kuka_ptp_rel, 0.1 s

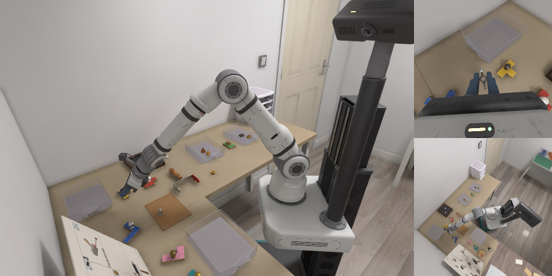R joints -11 32 103 -49 5 -130, 728 116 887, 66 6 -75, 13 -99 3, 17. Torso joints 403. Base. Camera 299 794 1489, 10 -88 -46, -99 -10 -4

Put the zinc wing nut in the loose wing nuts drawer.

PTP_REL {A1 -0.10, A2 1.99, A3 -4.28, A4 3.79, A5 2.83, A6 -2.34}
GRIP(0.2)
